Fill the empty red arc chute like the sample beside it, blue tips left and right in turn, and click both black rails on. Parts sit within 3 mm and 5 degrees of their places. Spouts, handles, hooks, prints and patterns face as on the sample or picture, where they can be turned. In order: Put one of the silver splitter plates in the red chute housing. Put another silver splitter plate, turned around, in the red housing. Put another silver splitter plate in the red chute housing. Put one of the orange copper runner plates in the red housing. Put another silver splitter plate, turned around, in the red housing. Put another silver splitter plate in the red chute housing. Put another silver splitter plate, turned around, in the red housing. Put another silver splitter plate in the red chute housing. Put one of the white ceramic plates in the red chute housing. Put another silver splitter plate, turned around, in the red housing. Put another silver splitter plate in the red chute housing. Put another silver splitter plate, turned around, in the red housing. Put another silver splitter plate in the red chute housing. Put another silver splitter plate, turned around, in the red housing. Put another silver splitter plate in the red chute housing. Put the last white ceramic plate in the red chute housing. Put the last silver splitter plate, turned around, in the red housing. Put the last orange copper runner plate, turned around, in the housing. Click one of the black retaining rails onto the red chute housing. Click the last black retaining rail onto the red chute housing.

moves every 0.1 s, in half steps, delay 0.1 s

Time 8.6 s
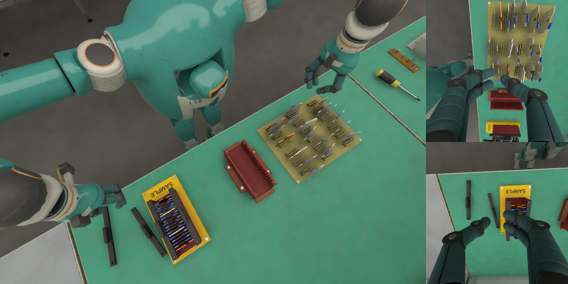C569 R434619254500600500585500553021t500480645i512518647m488518647e369573288 L575619339497600498553500415011t500515645i512486646m488486646e602569410

L467500487480494532500
L458502485476494540500
L454502484475494544500
L454502481474492546500
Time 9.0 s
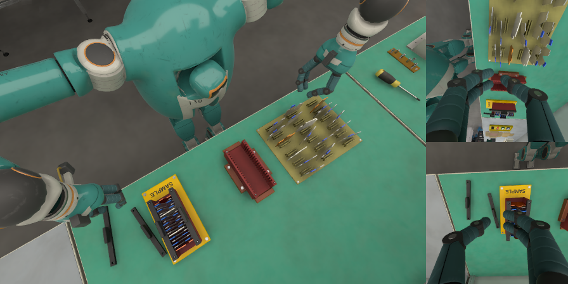C569 R434619254500600500585500553021t500480645i512518647m488518647e369573288 L566619335470594481557501418011t500515645i512486646m488486646e601572418

L456502481475492544500
L463510486480494538500
L475522490486496527500
L487548494492498514500
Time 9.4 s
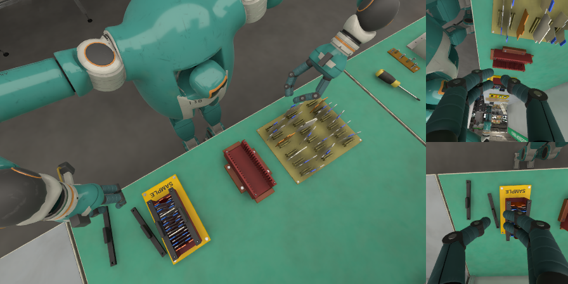C569 R434619254500600500585500552021t500480645i512518647m488518647e368573288 L557621331448578465560505420011t500515645i512486646m488486646e601574425

L494574498496500505500
L498590499
L500594500
L500590500500500500500e509522482
